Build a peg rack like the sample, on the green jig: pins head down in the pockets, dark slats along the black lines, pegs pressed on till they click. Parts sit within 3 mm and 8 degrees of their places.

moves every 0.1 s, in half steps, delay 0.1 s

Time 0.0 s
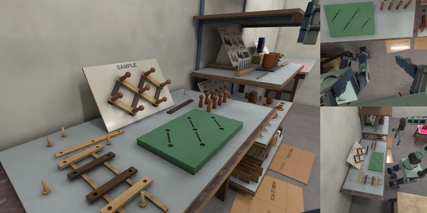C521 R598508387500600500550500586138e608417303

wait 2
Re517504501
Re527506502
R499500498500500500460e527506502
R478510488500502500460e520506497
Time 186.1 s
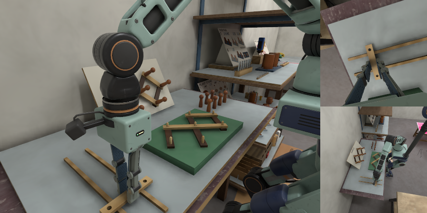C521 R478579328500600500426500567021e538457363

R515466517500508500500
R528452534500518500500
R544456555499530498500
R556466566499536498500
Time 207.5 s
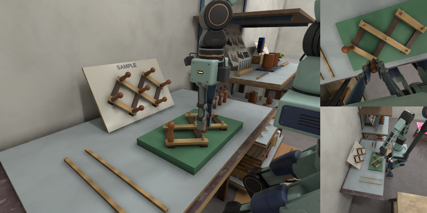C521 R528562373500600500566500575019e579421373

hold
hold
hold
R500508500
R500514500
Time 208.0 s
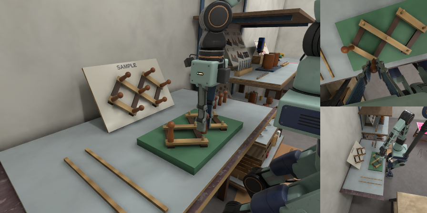C521 R528563373500600500566500575019e579422373

R500514500
R500510500
R500512500
R500514500
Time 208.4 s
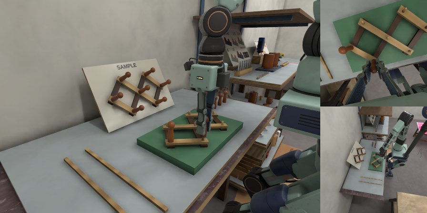C521 R528566373500600500566500575019e576423372

hold
hold
hold
R500508500
R500514500
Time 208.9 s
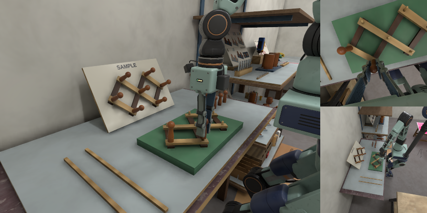C521 R528567373500600500566500575019e575423372

R500518500
R500518500
R501516502
hold
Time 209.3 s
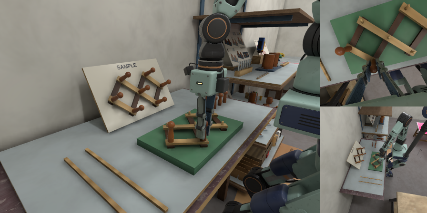C521 R528569373500600500566500575019e573424372

hold
R500502500
R500496500
R500494500
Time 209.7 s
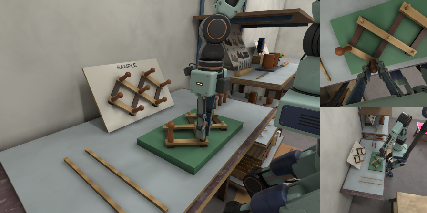C521 R528569373500600500566500575019e573424372

R500494500
hold
hold
hold
R500502500
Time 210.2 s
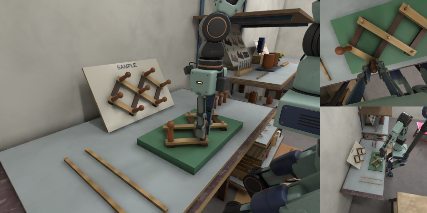C521 R528568373500600500566500575019e574424372

R500506500
hold
hold
hold
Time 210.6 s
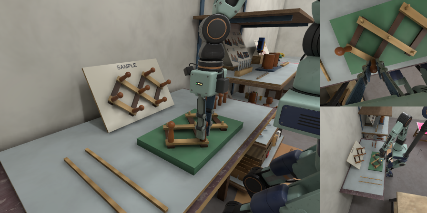C521 R528569373500600500566500575019e573424372

R500500500500500500519
hold
hold
hold
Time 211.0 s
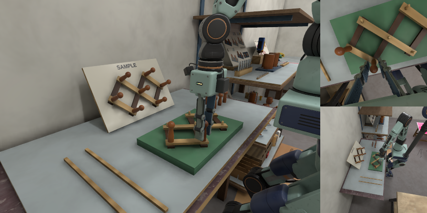C521 R528569373500600500566500575038e573424372

R500496500
R500470500
R500440500
R500412500
